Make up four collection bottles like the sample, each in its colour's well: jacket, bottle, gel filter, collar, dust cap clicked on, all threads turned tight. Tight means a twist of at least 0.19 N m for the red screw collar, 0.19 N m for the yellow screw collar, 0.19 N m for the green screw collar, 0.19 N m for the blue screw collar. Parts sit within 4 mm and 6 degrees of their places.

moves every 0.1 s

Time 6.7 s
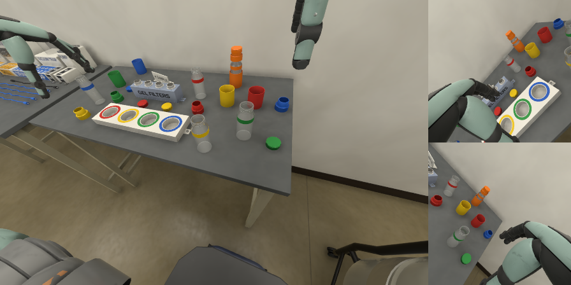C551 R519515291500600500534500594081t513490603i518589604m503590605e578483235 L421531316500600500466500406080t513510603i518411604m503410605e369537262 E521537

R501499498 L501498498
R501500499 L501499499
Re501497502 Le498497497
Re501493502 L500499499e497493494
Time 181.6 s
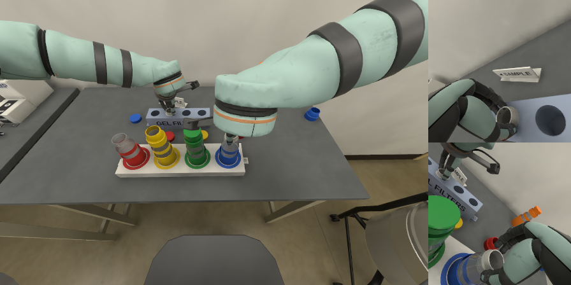C554 R508574306500600500517500599039t513513605i518565605m503565606e573501284 L456593350500600500565500424024t513481604i518444606m503444605e415519291 E500543

R500494499t500495500i500505500m500505500 L500497499
R502489499t500489500i500511500m500510500 L500494499
R511483504500502500500t500488500i500511500m500511500 L500487498
R521479511500504500500 L500479498
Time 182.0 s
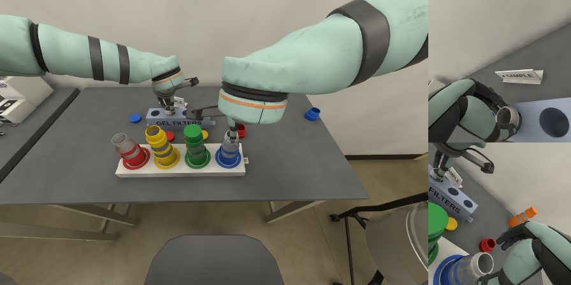C554 R512569308500600500519500598059t513504605i518575605m503575606e576500282 L456589350500600500565500424024t513481605i518444605m503444605e415518290 E500543

R533484518500505500500 L501471499
R542493523501507500500 L501466499
R546498525501507500500 L499464495500499501500
R546499525500507500500 L497464491500497501500t501489497
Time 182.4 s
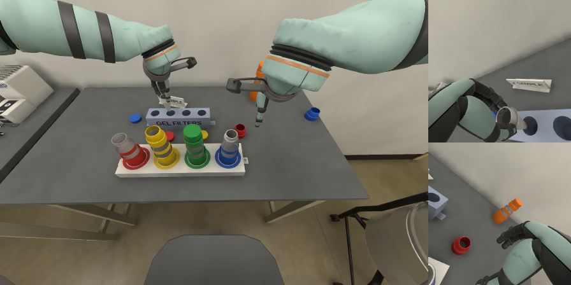C554 R530566319499600500528500596063t513501605i518577605m503577606e591501276 L455575349500600500566500424024t513481604i518444605m503444605e414510287 E500543

R545499524500508499500 L493466484499493500500t501488497i499507498
R545499525501508499500 L489468478500490500500t501486497i499508498
R545498525501508499500 L487470474500489500500t501485496i499509497m500505498
R545498525500508500500 L486472471499488500500
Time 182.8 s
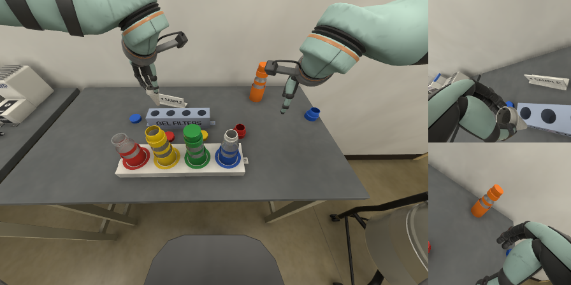C554 R550566330500600500540501592063t513501605i518577605m503577606e602506270 L450561340500600500576500435024t513480604i518444605m503444605e411502280 E500543

R545499525500507500500 L485476469499486500500
R545500525501507499500 L484479468500485501500m501505499
R544506525501507499500 L483486466500485501500
R542513524501507499500 L482494464499484500500
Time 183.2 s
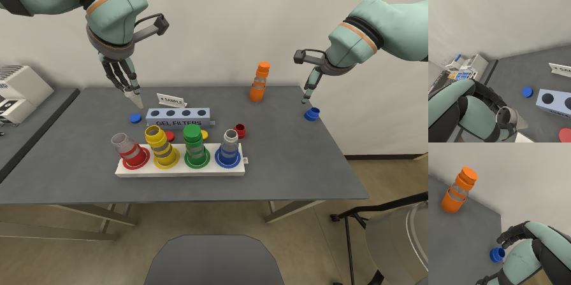C554 R570569342500600499550501587063t513501605i518577605m503577606e609511267 L443554325500600501588500453024t513480604i518444605m503444605e406495271 E500543

R539522522501507499500 L481501463499483500500
R536529521501507500500 L481506464499484500500
R534533520501506500500 L483508467499485500500
R533534520501506500500 L485509470499486501500
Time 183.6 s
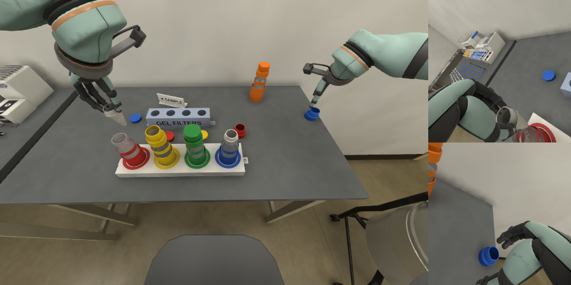C554 R587582352500600499558501581063t513501605i518577605m503577606e611518269 L436557310501600501597500475024t513480604i518444605m503444606e399495264 E500543

R533534519501506500500 L489506478499490501500
R532533518501505499500 L493503486499494500500
R525525514501504499500 L497502493
R514515509501502500500
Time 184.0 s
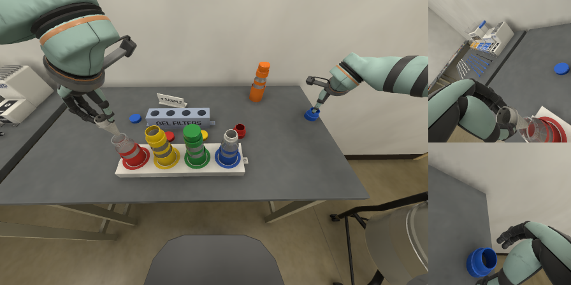C554 R599594358500600499563500577063t513501605i518577605m503577606e610526273 L434559305500600500598500483024t513480604i518444605m503444606e396495262 E500543

R505506504501501500500 L499499499
R500500500
hold
hold
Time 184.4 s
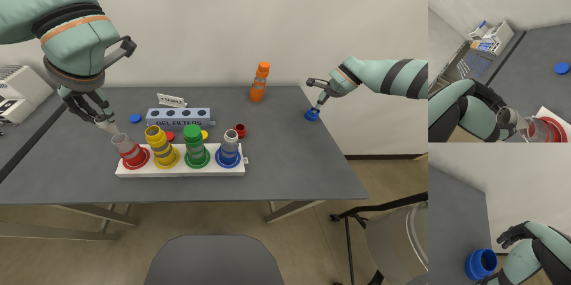C554 R601596360500600500564500577063t513501605i518577605m503577606e610527274 L434559306500600500598500483024t513480604i518444605m503444606e397495263 E500543

hold
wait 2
R498498499
hold
hold
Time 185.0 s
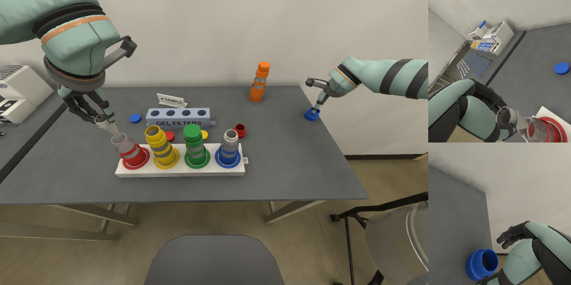C554 R600596360500600500564500577063t513501605i518577605m503577606e610527274 L434559306500600500598500483024t513480604i518444605m503444606e397495262 E500543

hold
R500498500 L499501497
R501500501 L500504497
R502505501 L500509497
R503512501 L499515498
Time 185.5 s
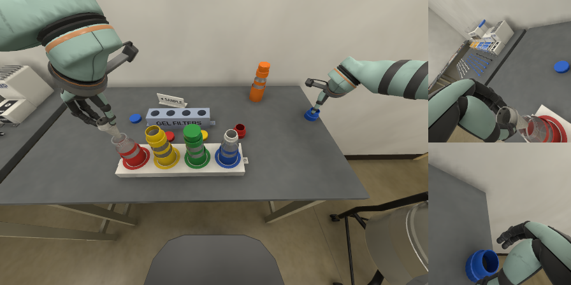C554 R601598360500600500564500577063t513501605i518577605m503577606e610528275 L434562305500600500599500483024t513480604i518444605m503444606e396496264 E500543

R501518501 L499518499
R500521500t500502500i500497500m500497500 L500519499
R499517499t500505500i500495500m500495500 L500518499
R500510498i500495500 L499516498
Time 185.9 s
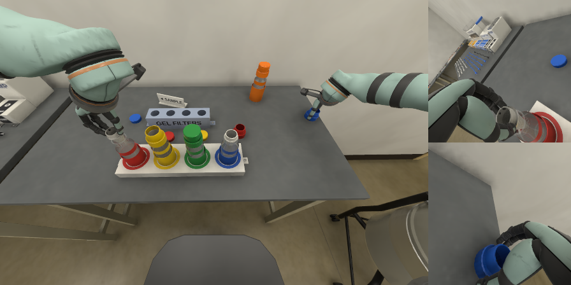C554 R601606361500600500564500577059t513503605i518574605m503574606e609532277 L434570305500600500598500483024t513480604i518444605m503444606e396500267 E500543

Rt500505500i500495500m500495500 L499511498
Rt500504500i500495500m500495500 L499505498t501489498i500507498m500504499
Rt500504500i500495500m500495500 Lt500496499i500502499m500501499
Rt500504500i500495500m500494500 Lt500501500i500499500m500499500
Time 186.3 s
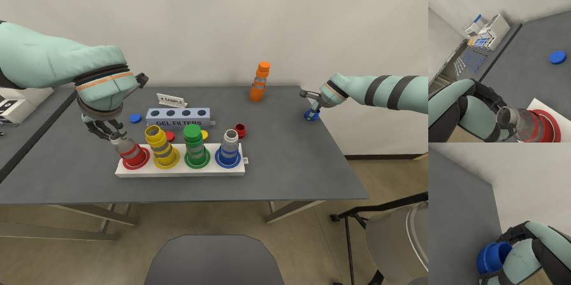C554 R602607361500600500564500577047t513508605i518568605m503568606e609533277 L434574305500600500599500483025t513481604i518443605m503443605e396502269 E500543

R499499499t500504500i500495500m500494500 Lt500501500i500499500
Rt500501500i500499500m500499500 Lt500502500i500498500m500498500
Rt500507500i500497500m500499499 Lt500502500i500498500m500497500
Rt500513499i499494499m500497499 Lt500505500i500494500m500492500
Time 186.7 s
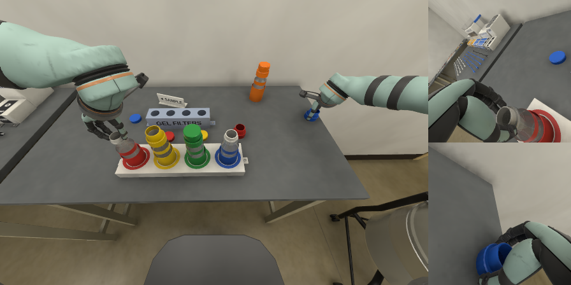C554 R601608361500600500564500577045t513509605i518566605m503566606e609533277 L434574305500600500598500483029t513483604i518441605m503441605e396502269 E500543

Rt501517498i499491499m500495499 Li500494500
Rt501515498 Lt500503500
R500498499t501519497i500487498m501492498 L500498499t500501500
R499494499t502529493i500480496m501488497 L500496499t500506500i500493500m500494500
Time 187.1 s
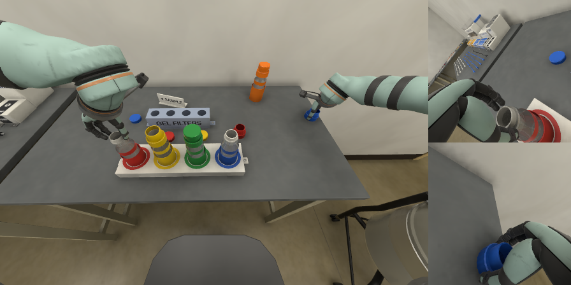C554 R601608361500600500564500577042t513511605i518565605m503566605e609533277 L434574305500600500599500483039t513487604i518435605m503434606e396502269 E500543

R497489498500499500500t502532491i499479494m501487496 L499493500t500511500i500488500m500489500
R490477493500496500500t503534490i499478494m500486496 L495485502t500511500
R481466488500492500500e503480490 L490478505t500507500e499497494
R473463483500489500500 L483474510e494494487
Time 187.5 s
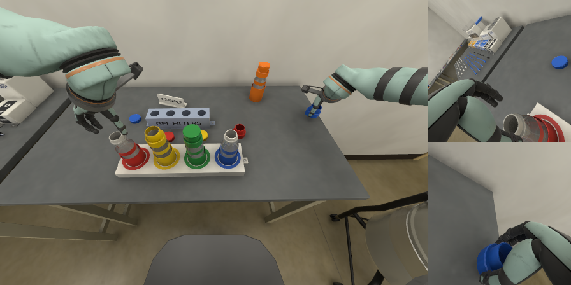C554 R598601359500600500561500580041t513511605i518564605m503565605e611527274 L432569306500600500599500483060t513497605i518424605m503424606e394500266 E500543

R468463480500487500500 L477474515
R467465479499486500500 L476480517
R467465480499485500500 L479487516
R466465480499485500500 L486494511501500501500
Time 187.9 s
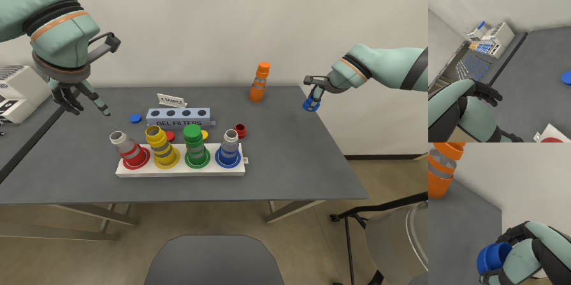C554 R583584350500600500541499591041t513511605i519564605m503565605e613520267 L422560314501600499599499483063t513499604i518423605m503423606e392499260 E500543

R465464479499486501500 L493497505
R466465479500486501500 L497498501
R464467478500484500500
R462474476499483500500e496488496
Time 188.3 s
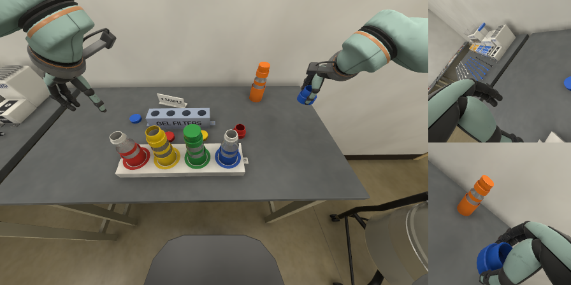C554 R568569341500600501519499598041t513511605i519564605m503565605e614515263 L420559315500600500599500483063t513499604i518423605m503423606e391499260 E500543

R459483475499482500500e494488499
R456491475499482500500e495493503
R456496474499481501500e493495506
R456499473499481501500e492496508
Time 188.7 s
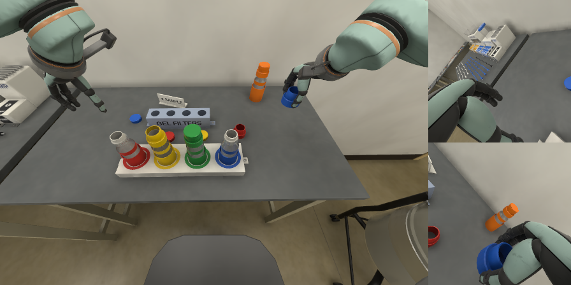C554 R549565330501600500491500600041t513511605i519564605m503565605e612511263 L420559315500600500599500483063t513499604i518423605m503423606e392499260 E500543

R456499473500481501500
R456499473500481501500
R455499473499481500500
R456499474499481500500
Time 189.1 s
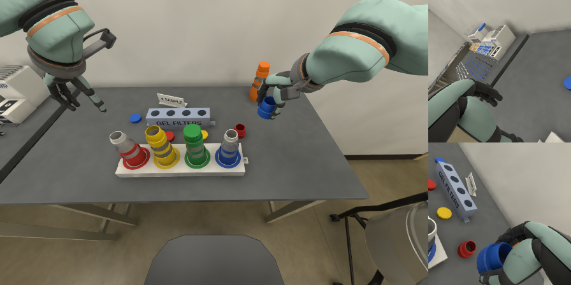C554 R530565318501600500463500593041t513511605i519564605m503565605e606508268 L420559315500600500599500483063t513499604i518423605m503423606e391499260 E500543

R456499474500481501500
R458500475500482501500
R463502477499484501500
R474505483499489501500e483497512
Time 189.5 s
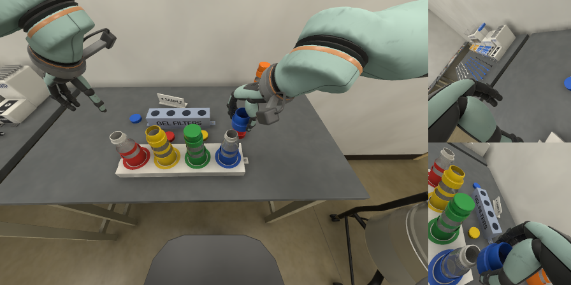C554 R512565308501600500440500580041t513511605i519564605m503565605e598507275 L420559315500600500599500483063t513499604i518423605m503423606e392499260 E500543

R486507491500494501500e491500508
R495504496500497501500
R499501498
hold
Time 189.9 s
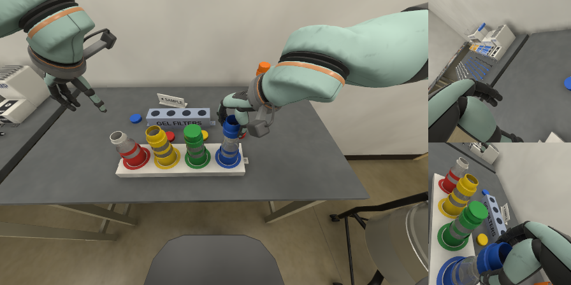C554 R508568306500600500436500576041t513511605i519564605m503565605e595506277 L420559315500600500599500483063t513499604i518423605m503423606e392499260 E500543

hold
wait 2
R501499499
R502499499
hold
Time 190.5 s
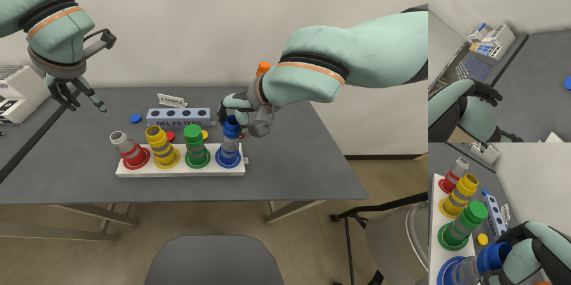C554 R508568306500600500436500577041t513511605i519564605m503565605e596507277 L420559315500600500599500483063t513499604i518423605m503423606e392499260 E500543

hold
hold
R500500498
R500502497
R501507498
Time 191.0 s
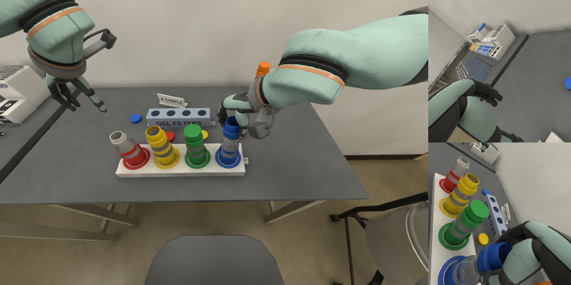C554 R509568305500600500436500576041t513511605i519564605m503565605e596507277 L420559315500600500599500483063t513499604i518423605m503423606e392499260 E500543

R501510498
R500512498
R500511499
R500508499i498478494m501487497
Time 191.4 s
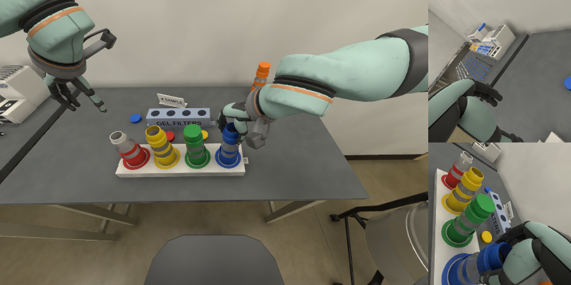C554 R509574305500600500436500576041t513511605i519564605m503565605e595509279 L420559315500600500599500483063t513499604i518423605m503423606e392499260 E500543

R500504499
R501503499
R501505499500503500500
R501505499500519500500
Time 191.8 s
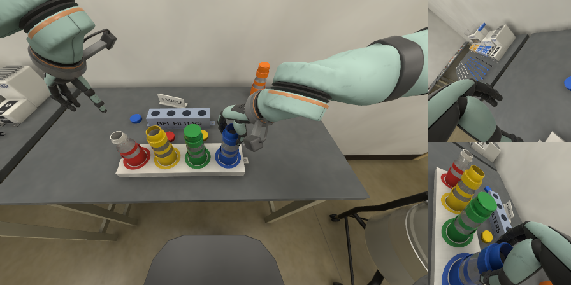C554 R508575306500600500437499578041t512511604i518564605m503566605e595510280 L420559316500600500599500483063t513499604i518423605m503423606e392499261 E500543

R501506499499537499500
R501506500499548499500
R502506499500554500500
R502506499500556500500
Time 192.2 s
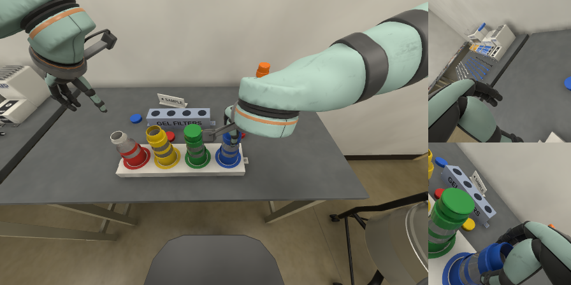C554 R509575306499600500499500600041t512512604i518564605m503566605e579504285 L420559316500600500599500483063t513499604i518423605m503423606e392499261 E500543

R502505498500557499500
R502505498499557499500
R502506498499556499500
R503506497500556499500
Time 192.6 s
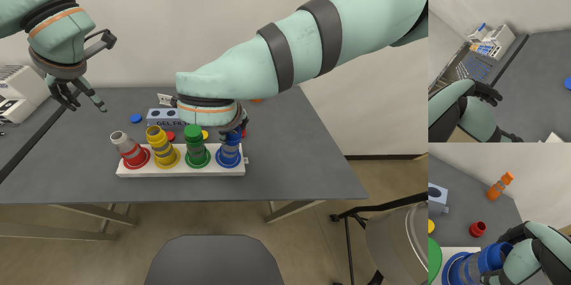C554 R509575307500600500575500566041t512512604i518564605m503566605e559502288 L420559316500600500599500483063t513499604i518423605m503423606e392499261 E500543

R502505497500556500500
R501505497499557500500
R501506497499557500500
R501506497499556500500
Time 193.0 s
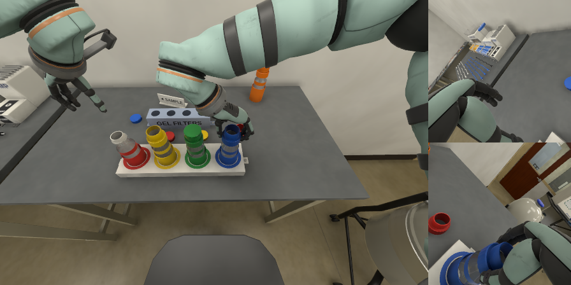C554 R509575306500600501599500486041t513512604i518564605m503566605e552508291 L420559316500600500599500483063t513499604i518423605m503423606e392499261 E500543

R501506497499556500500
R501506498500556500500
R501506498500556500500e528543516
R501506498499556500500e535548513
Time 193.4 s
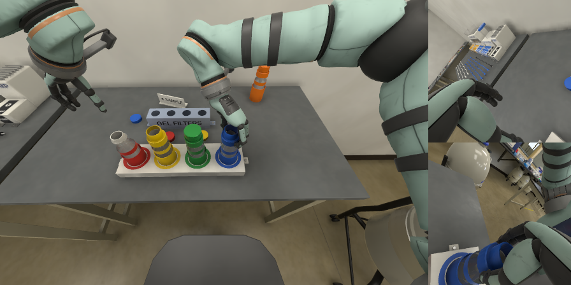C554 R509575306500600501554501416041t514511604i518564605m503565605e560521297 L420559316500600500599500483063t513499604i518423605m503423606e392499260 E500543

R501506499499556501500
R500506499500556501500
R500506498499556500500 L500499499
R500506499499557500500
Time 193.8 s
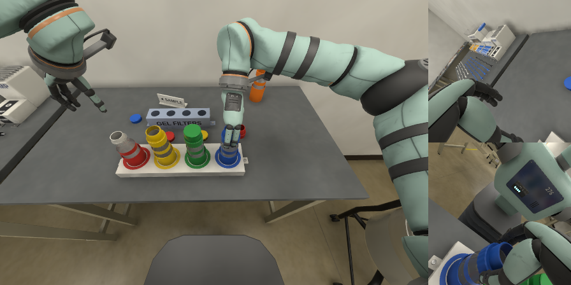C554 R509576305501600501473501404041t514511604i518564605m503565605e577539298 L420559316500600500599500483063t513499604i518423605m503423606e391499261 E500543

R499505499499556501500
R499505499499547501500
R499504500499536501500
R499502500500520501500
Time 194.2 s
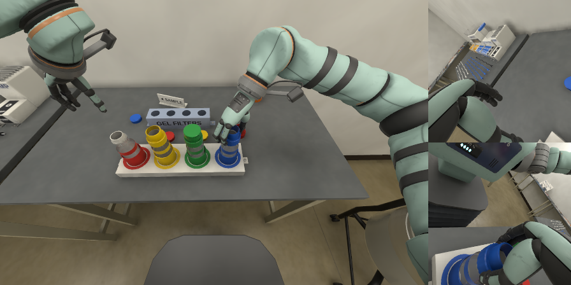C554 R509576305500600500417500445041t513511604i518564605m503565605e591548293 L420559316500600500599500483063t513499604i518423605m503423606e391499261 E500543

R500500500500507500500t502526494i499484496m500490498
R500499500t500509499i500494499m500497499
R500499500t500499500i500501500m501500500
Rt500499500i500501500m500501500
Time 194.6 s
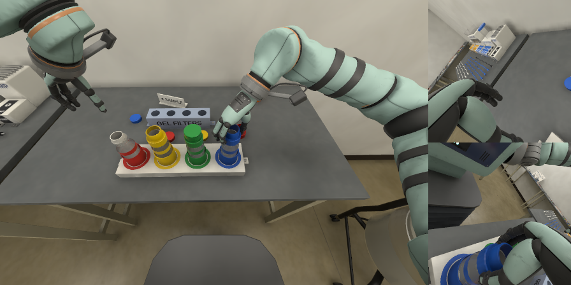C554 R509575305500600500413500450044t513509604i518565605m503566605e593548292 L420559315500600500599500483063t513499604i518423605m503423606e392499260 E500543

Rt500499500i500502500m500502500
Rt500499500i500502500m500502500
Rt500495500i500505500m500506500
Rt500493500i500509500m500508500
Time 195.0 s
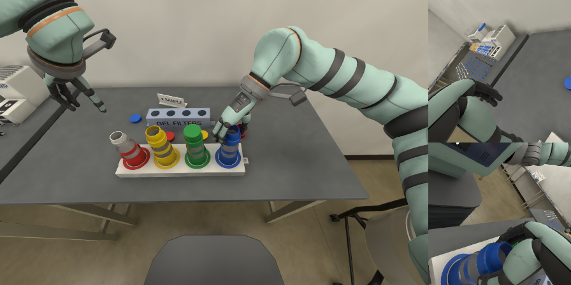C554 R509576305500600500413500450052t513506604i518569605m503570605e593548292 L420559315500600500599500483063t513499604i518423605m503423606e391499260 E500543

Rt499496500i500507500m500506500
hold
Rt500501500
R500498498t500498500i500503500m500503500 L501499499
R500496499t500496500i500505500m500505500 L505498498500497500500
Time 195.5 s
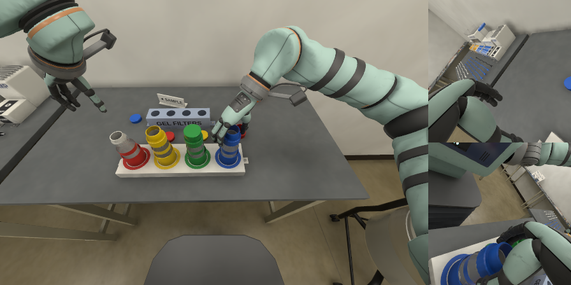C554 R509575305500600500413500450062t513502604i518576605m503576605e593548292 L420559315500600500599500483063t513499604i518423605m503423606e392499260 E500543

R501493499500499500500 L511497497500492500500
R504485497500496500500 L524495497500482500500
R507478496500492501500 L537493495500473500500
R511476494503487503500 L546491494500468500500
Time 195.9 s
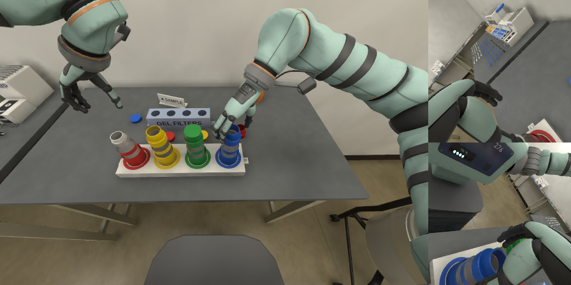C554 R511568304499600501418500442068t513499604i518579605m503579605e593545292 L433557314500600500599500515063t513499604i518423605m503423606e401496267 E500543

R514476492506484505500 L549491494500465500500
R513483492512487510500 L549491493500464500500
R509491493518491516500 L549492493500464499500e538504522
R507496493519493519500 L549494493500464499500e536506519
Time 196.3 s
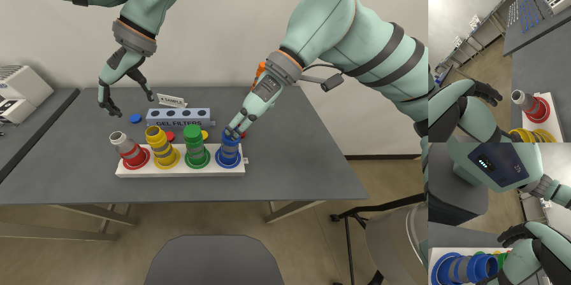C554 R515562302479596521430500428068t513499604i518580605m503579605e600543287 L455554311500600500576500565063t513499604i518423605m503423606e419496278 E500543

R507500494519494520500 L548497493500464500500e530511519
R507505495519495521500 L548499494500464499500e522519521
R506509495518495521500 L548502494500464499500
R506518496517494521500 L548507494500464499500
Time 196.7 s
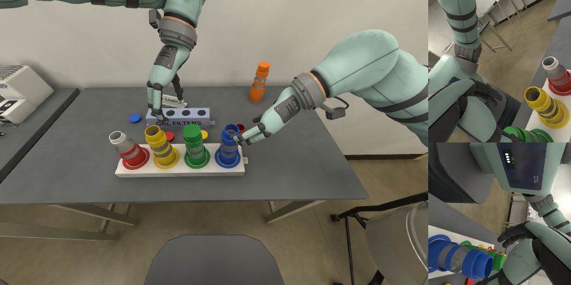C554 R517565301448574543437500423068t513499604i518580605m503579605e612554276 L476555309499600500530500595063t513499604i518423605m503423606e429503287 E500543

R505527496517494521500 L547509494500464499500
R505533496516494522500e514552461 L547511494500464499500
R506534496515494522500e507555460 L547512493501463498500
R506531496513494518500e501548465 L545512493501465498500
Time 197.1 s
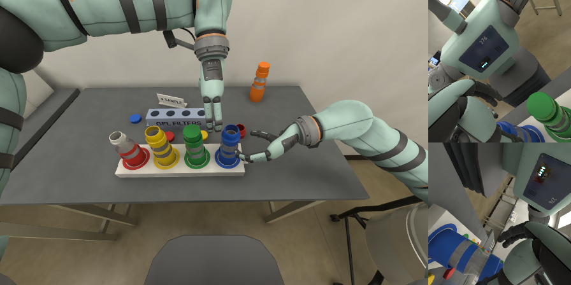C554 R519579300424541551444499417068t513499604i518580605m503579605e619575258 L498560307499600500476500597063t513499604i518423605m503423606e432515294 E500543

R505526496510494514500 L540510494500469498500
R503516497506495508500e497518487 L526506497500478498500e503515506
R502507498502496503500e498507496 L513503498500488499500
Re498504500 L505501499501495499500
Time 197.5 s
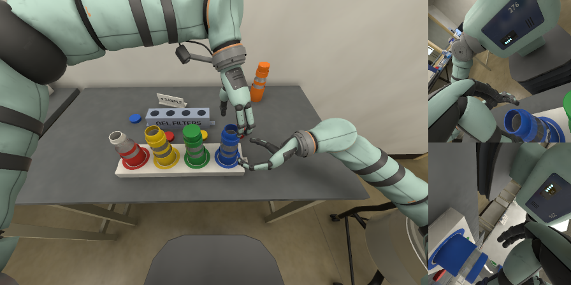C554 R521584299417529548450499413068t513499604i518580605m503579605e619586250 L508563305499600499450500587063t513499604i518423605m503423606e434520296 E500543

hold
hold
hold
hold
L498499499
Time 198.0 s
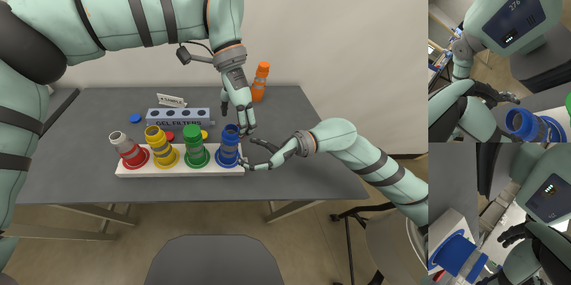C554 R521584299417529547450500413068t513499604i518580605m503579605e619586250 L509563306500600500450500587063t513499604i518423605m503423606e434520296 E500543

R498499499 L497499499
hold
hold
hold
R496500501 L499502498
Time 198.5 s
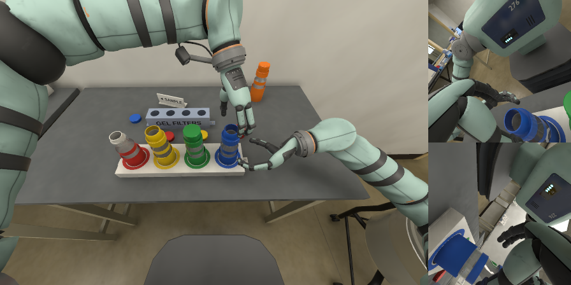C554 R520584299417529547450500413068t513499604i518580605m503579605e618586251 L508563306500600500450500587063t513499604i518423605m503423606e434520296 E500543

R493501503 L499505498
R487503506 L498511499
R482505509 L498517499
R480506510 L499520499
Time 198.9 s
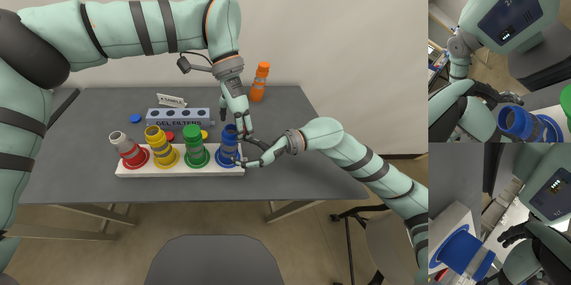C554 R515586302417529547450500413068t513499604i518580605m503579605e615588256 L508568305500600500450500587063t513499604i518423605m503423606e433523297 E500543

R481505509t500503500i500497500m500497500 L499519499t500497500i500504500m500503500
R486503506t500506500i500494500m500495500 L499513498t500495500i500506500m500505500
R492501503m500495500 L499506498t500495500
R496500500t500505500i500494500m500495500 L499501498t500495500i500506500m500505500
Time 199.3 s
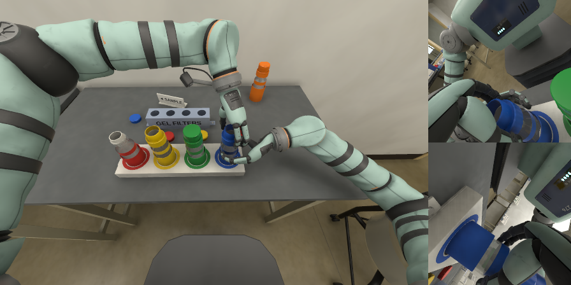C554 R509589305417529547450500413059t513503604i518575605m503575605e611590260 L508575305500600500450500587054t513495604i518429605m503427606e433526298 E500543

Rt500505500i500494500m500495500 Lt500495500i500505500m500505500
Rt500505500i500495500m500495500 L499499499t500495500i500505500m500505500
Rt500505500i500495500m500495500 Lt500496500i500505500m500505500
Rt500505500i500495500m500495500 Lt500501500i499500500m500506500
